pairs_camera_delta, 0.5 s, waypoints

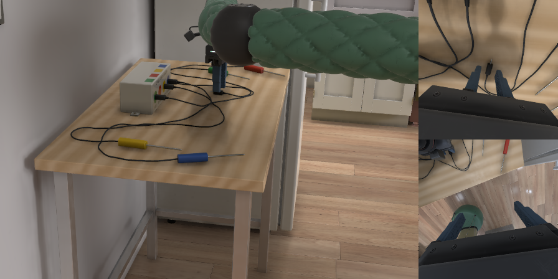R 259 -408 1743, -2 93 38, 30 -35 89, 110. L 27 -147 1774, -2 93 37, 33 -34 88, 32. Camera 562, 2 -93 -38

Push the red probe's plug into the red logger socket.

R: position x=+0 y=+0 z=+0 rotation rx=+0.1 ry=+0.0 rz=+0.0 | L: position x=+0 y=+13 z=+6 rotation rx=+0.1 ry=+0.0 rz=+0.0
